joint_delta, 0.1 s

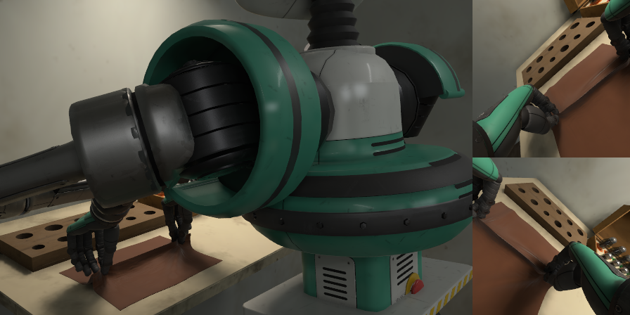R joints -61 144 42 120 40 -47 100, 467 -108 815, 0 1 -100, 98 18 0, 0, tips 15 37 125, 22 50 126, 4 50 125, -13 47 122, -28 49 109. L joints 71 50 -87 123 29 -73 79, 456 91 814, 1 0 -100, -100 4 -1, 0, tips 17 -39 124, 22 -52 126, 5 -49 124, -13 -47 121, -28 -49 110. Torso joints 226. Base. Camera -283 519 1209, 66 -72 -21, -73 -68 2

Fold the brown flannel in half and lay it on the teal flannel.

R520496501510522499489500t502520492i499490496m500495497r500500500l500500500 L509503512511517488493500t500483494i498512495m500503499r500500500l500500500 B500500500
